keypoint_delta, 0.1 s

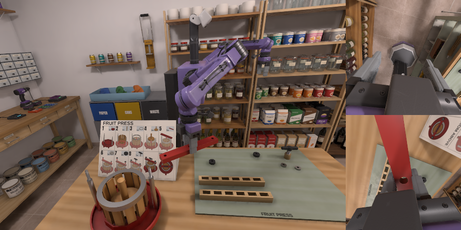R 43 391 554, 1 100 0, -44 0 90, 36. L 673 257 1280, 0 100 0, -3 0 -100, 94. Base. Camera 625, -3 40 92, 100 7 0

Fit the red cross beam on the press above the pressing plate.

R441481490480501530517500468 L500500500499500500499500500 B500500500
